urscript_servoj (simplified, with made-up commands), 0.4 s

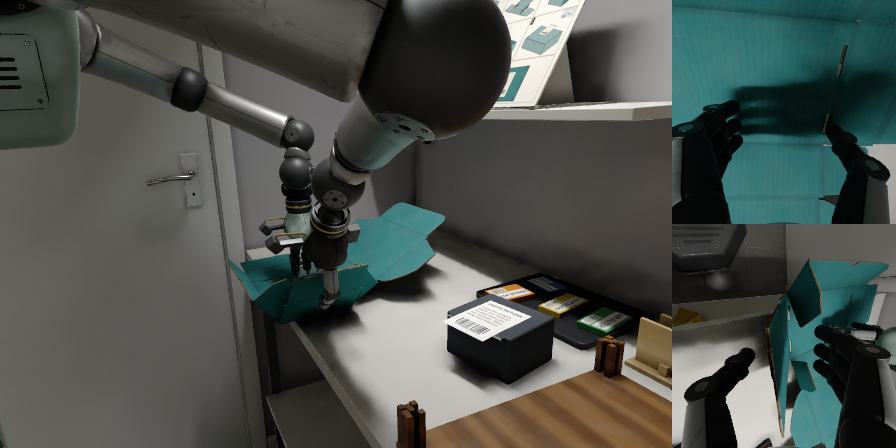R joints 61 40 -92 109 -45 -14 61, 438 -10 884, 6 54 -84, 9 84 54, 69, tips 0 -44 145, 23 43 147, 0 43 147, -23 43 147. L joints 70 35 -100 83 -68 -15 39, 524 229 814, 0 4 -100, 13 99 4, 100, tips 0 60 145, 23 -58 146, 0 -58 146, -23 -58 146. Torso joints 833. Base. Camera 113 -671 1186, 47 84 -26, 86 -50 -6
right: servoj([1.0700, 0.7034, -1.6027, 1.9065, -0.7790, -0.2478, 1.0573])
right: rq_move(116)
right: set_thumb([0.000, -0.044, 0.145])
right: set_index([0.023, 0.043, 0.147])
right: set_middle([0.000, 0.043, 0.147])
right: set_ring([-0.023, 0.043, 0.147])
left: servoj([1.2248, 0.6187, -1.7428, 1.4418, -1.1870, -0.2603, 0.6740])
left: rq_move(53)
left: set_thumb([0.000, 0.060, 0.145])
left: set_index([0.023, -0.058, 0.146])
left: set_middle([0.000, -0.058, 0.146])
left: set_ring([-0.023, -0.058, 0.146])
set_torso([0.833])
set_base([0.000, 0.000, 0.0000])

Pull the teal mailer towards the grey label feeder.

right: servoj([1.0693, 0.7030, -1.6030, 1.9057, -0.7783, -0.2479, 1.0566])
right: rq_move(188)
right: set_thumb([0.000, -0.019, 0.146])
right: set_index([0.023, 0.027, 0.148])
right: set_middle([0.000, 0.027, 0.148])
right: set_ring([-0.023, 0.027, 0.148])
left: servoj([1.2242, 0.6185, -1.7429, 1.4411, -1.1861, -0.2601, 0.6732])
left: rq_move(52)
left: set_index([0.023, -0.057, 0.147])
left: set_middle([0.000, -0.057, 0.147])
left: set_ring([-0.023, -0.057, 0.147])
set_base([0.000, 0.000, 0.0001])
